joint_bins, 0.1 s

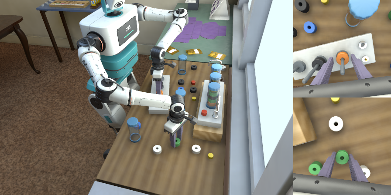R joints 80 43 -96 69 -92 75 -138, 554 -322 31, 0 0 -100, -25 -97 0, 41. L joints 92 4 -105 102 -91 76 -67, 343 -46 83, 0 0 -100, 27 -96 0, 58. Torso joints 350. Base. Camera 795 -985 946, -38 65 -66, 89 45 -7

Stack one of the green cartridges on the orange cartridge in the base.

133 131 129 142 128 133 139 61 132 136 128 128 132 128 120 127 128 128 128 128
